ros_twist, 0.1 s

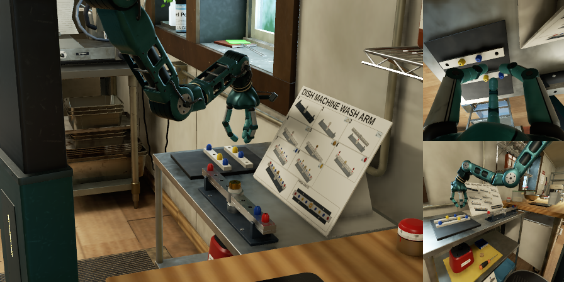R 559 177 103, 0 -1 -100, -83 -56 0, 25, tips 0 -21 152, 18 11 152, -18 10 152. Base. Camera -440 -1240 621, 51 81 -29, 85 -53 1

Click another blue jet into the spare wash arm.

twist: {linear: {x: 0.037, y: 0.068, z: -0.085}, angular: {x: -0.01, y: 0.01, z: 0.18}}
gripper: {position: 0.026}
thumb: {thumb_x: 0.000, thumb_y: 0.000, thumb_z: 0.000}
index: {index_x: 0.000, index_y: 0.000, index_z: 0.000}
middle: {middle_x: 0.000, middle_y: 0.000, middle_z: 0.000}
cmd_vel: {linear: {x: 0.000, y: 0.000}, angular: {z: 0.00}}
